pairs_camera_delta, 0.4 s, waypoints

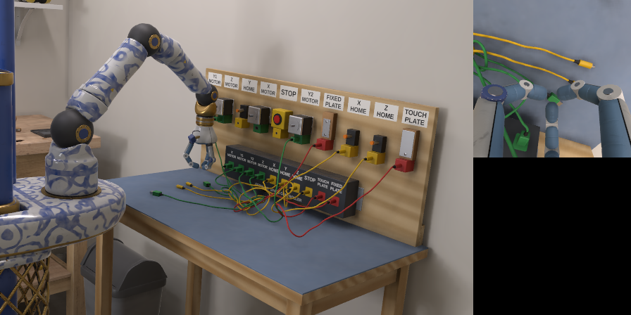R -119 37 2035, -8 97 22, -61 -22 76, 17, tips 0 -16 133, 14 8 133, -15 8 133. Base. Camera 582, 7 -97 -23

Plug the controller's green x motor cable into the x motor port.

position x=+7 y=+53 z=+24 rotation rx=-0.1 ry=+1.1 rz=-0.3 thumb thumb_x=+0 thumb_y=+0 thumb_z=+0 index index_x=+0 index_y=+0 index_z=+0 middle middle_x=+0 middle_y=+0 middle_z=+0 | base forward=+0 left=+0 turn_left=+0.0
